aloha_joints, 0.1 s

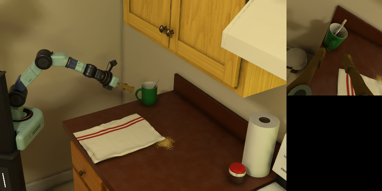R joints 69 30 86 61 20 96, 300 -446 1030, 55 -61 -57, -65 -74 17, 46. Torso joints 687. Camera -1363 -935 1962, 85 21 -49, 25 -97 2
[1.210, 0.532, 1.500, 1.058, 0.348, 1.683, 0.46, 0.687]

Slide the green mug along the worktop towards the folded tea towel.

[1.170, 0.568, 1.520, 1.205, 0.273, 1.741, 0.46, 0.687]
